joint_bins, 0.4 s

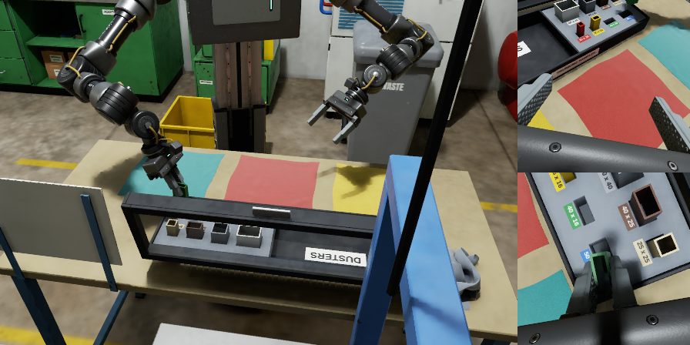R joints 44 42 -47 92 -75 -21 60, 544 -267 135, 21 36 -91, 85 -53 -1, 15. L joints 30 53 -43 118 -48 -6 56, 457 167 219, 28 -77 -57, -94 -34 0, 110. Torso joints 938. Base. Camera 1502 -243 884, -79 16 -60, 20 98 0

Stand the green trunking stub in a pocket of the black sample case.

148 101 106 100 129 136 101 27 128 128 128 128 128 128 128 255 128 128 128 128
